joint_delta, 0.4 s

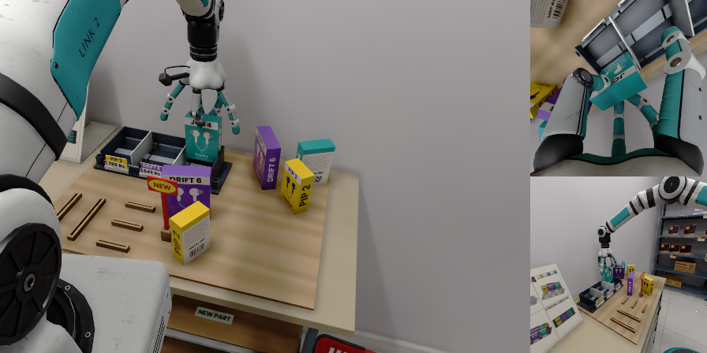R joints 4 60 62 0 60 6, 739 -48 156, -4 0 -100, 98 -17 -4, 29, tips 0 -24 145, 89 -29 145, 12 18 144, -12 18 145, -89 -29 145. Torso joints 837. Base. Camera -67 -183 637, 78 -3 -63, 3 -100 9

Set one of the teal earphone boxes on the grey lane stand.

R500521496500482500485t500531479i500500500m502476488r498475488l499500500 B500500500
